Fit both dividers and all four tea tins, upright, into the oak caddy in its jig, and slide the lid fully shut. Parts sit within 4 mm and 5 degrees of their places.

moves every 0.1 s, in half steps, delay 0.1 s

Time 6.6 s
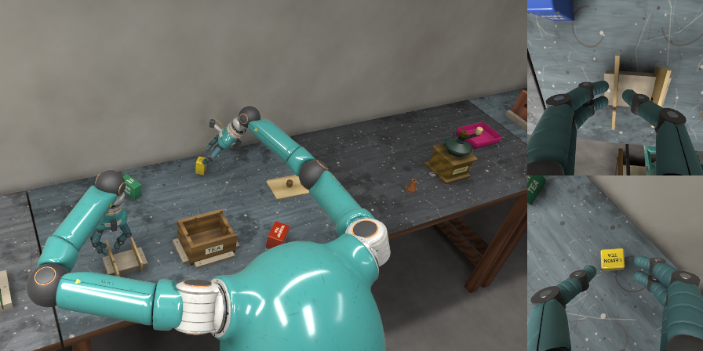C540 R487789607447584510519500598049t500466646i512532647m488532647e570750549 L428787492494600497589507546018t500518645i512484646m488484646e415743422

L500522500t500496500i500505500m500505500
L500512500t500496500i500505500m500505500
Lt500496500i500505500m500505500
Lt500496500i500505500m500505500
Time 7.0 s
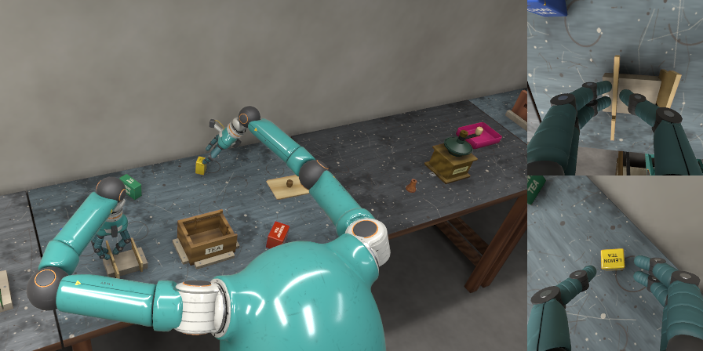C540 R487789607447584510519500598049t500466646i512532647m488532647e570751549 L428792492494600497589507546009t500514645i512488646m488488646e415745421

Lt500496500i500505500m500505500
Lt500499500i500501500m500501500
Lt500490495i500507496m500507496
Lt500480489i500515492m500515492
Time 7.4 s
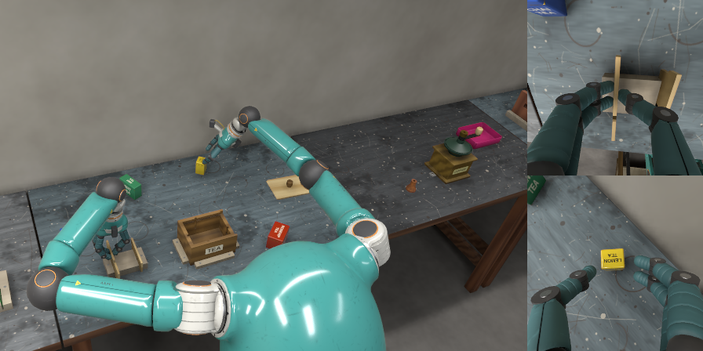C540 R487789607447584510519500598049t500466646i512532647m488532647e570750549 L428792492494600497589507546003t500512646i512491647m488492647e415745421

Lt500474484i500520489m500520489
Lt500476486
Lt500476486
L500498500
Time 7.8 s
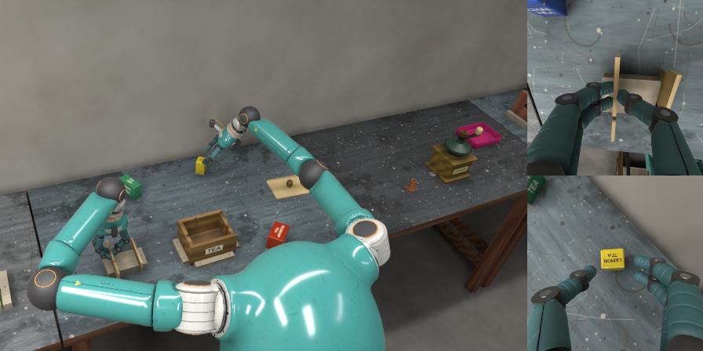C540 R487789607447584510519500598049t500466646i512532647m488532647e570750549 L428792492494600497589507546000t500509644i512493646m488493646e415745421

L500486500
L502470501500502500500
L511444505500508500500
L522424511500518500500e502458521
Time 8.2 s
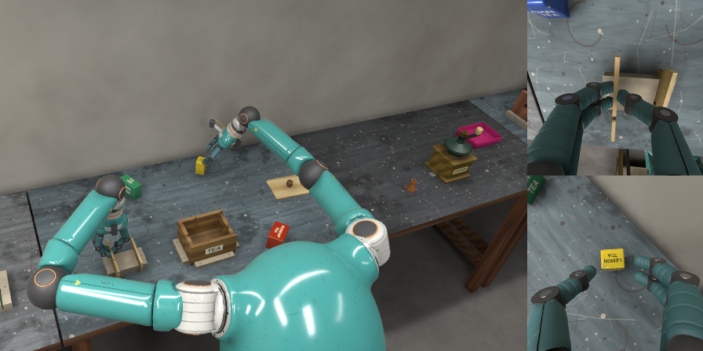C540 R487789607447584510519500598049t500466646i512532647m488532647e570750549 L428789492494600497589506545000t500509644i512493646m488493646e415744421

L545422517498534499500e505440533
L566428524498548499500e508440542
L581444530498556499500e512450551
L588460534499556498500e515466561
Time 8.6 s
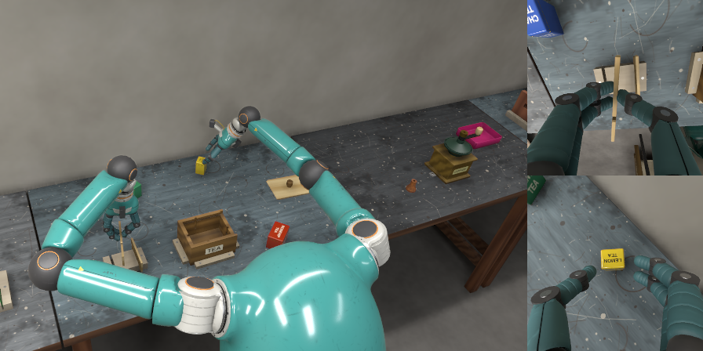C540 R487789607447584510519500598049t500466646i512532647m488532647e570751549 L437773495493600498597507523000t500509644i512493646m488493646e416733428

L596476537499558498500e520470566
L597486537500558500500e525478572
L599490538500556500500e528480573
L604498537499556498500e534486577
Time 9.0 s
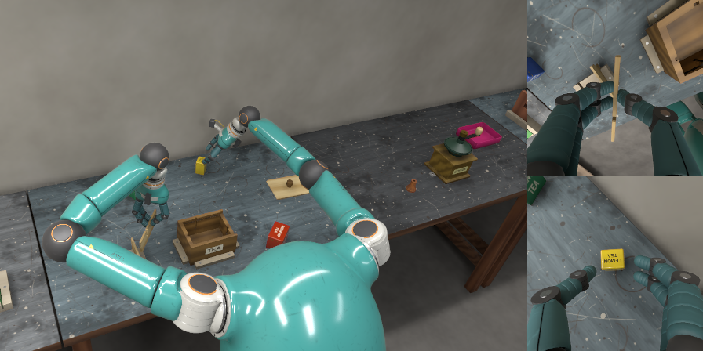C540 R487788607447584510519500598049t500466646i512532647m488532647e570750549 L457767503493600501598507480000t500509644i512493646m488493646e420726442

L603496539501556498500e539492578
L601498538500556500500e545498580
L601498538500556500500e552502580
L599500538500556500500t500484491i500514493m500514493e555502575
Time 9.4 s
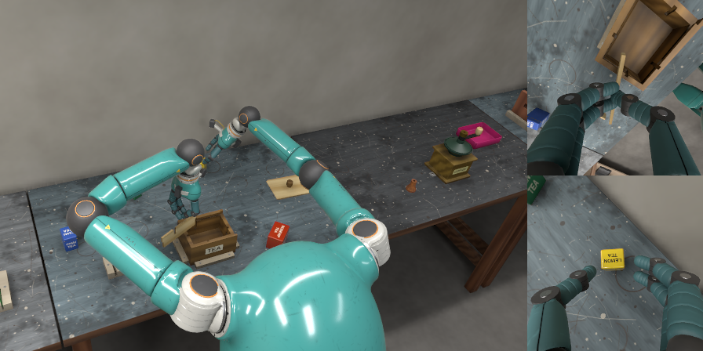C540 R487789607447584510519500598049t500466646i512532647m488532647e570750549 L479766511494600503581506441000t500501641i512498643m488498643e429724460

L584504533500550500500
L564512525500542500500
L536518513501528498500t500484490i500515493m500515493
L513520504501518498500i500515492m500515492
